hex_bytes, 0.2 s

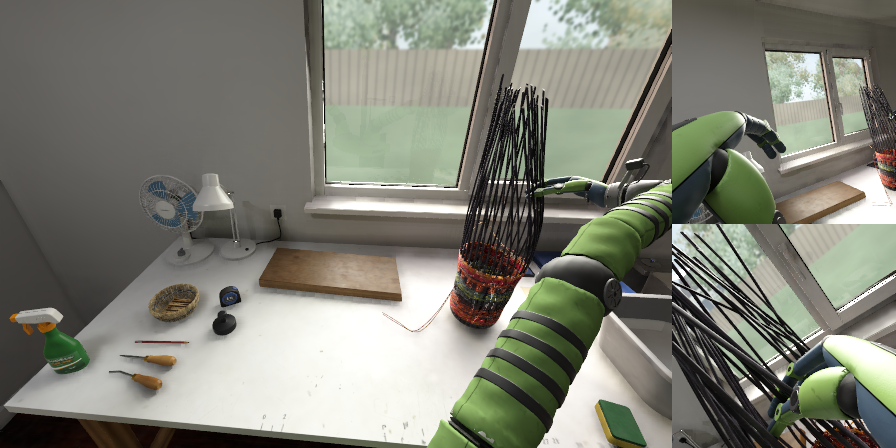R 521 318 729, -89 34 29, 31 1 95, 3, tips 15 33 146, 23 50 144, 6 51 144. L -561 282 343, 64 68 35, -24 61 -75, 118, tips 15 27 141, 23 -110 144, 6 -110 144. Head -40 29. Camera 801, 0 49 87, 100 0 0

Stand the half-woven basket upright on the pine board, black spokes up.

7FF8257E876A810803EFF7FF7DF8007F88278098018237FE800800800800800800000800800800800800800800800800800800
